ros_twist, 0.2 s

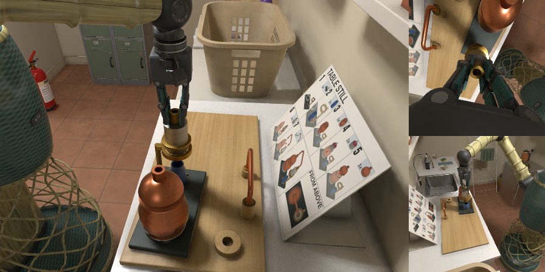R 689 -190 260, 0 0 -100, -100 -6 0, 23. Camera 798 -752 647, -6 78 -63, 100 8 1

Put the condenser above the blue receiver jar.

twist: {linear: {x: -0.002, y: -0.001, z: -0.051}, angular: {x: 0.00, y: 0.00, z: 0.00}}
gripper: {position: 0.000}
